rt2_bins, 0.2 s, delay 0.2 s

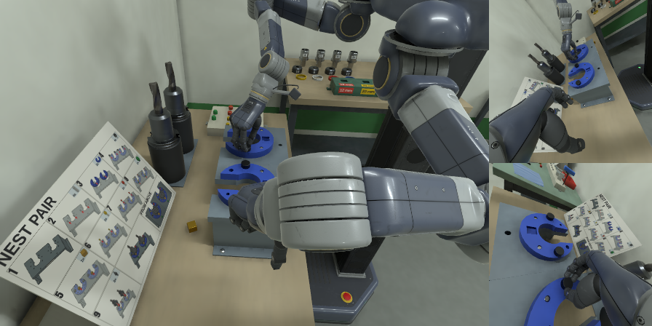R 386 67 170, 0 0 -100, 66 75 0, 16, tips 9 31 123, 23 61 125, 4 61 125, -10 43 56, -22 42 51. L 345 478 292, 0 0 -100, -34 94 0, 73, tips 14 -3 124, 24 -90 125, 6 -91 125, -10 -40 66, -21 -39 60. Base. Camera 379 738 656, 1 -77 -64, -100 -5 3

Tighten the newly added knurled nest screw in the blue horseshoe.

0 128 128 128 128 128 118 254 129 128 128 128 127 128 128 128 128 128 128 128 128 128 128 128 128 128 128 128 128 62 128 128 128 128 128 128 128 128 128 128 128 128 128 128 128 128 128 128
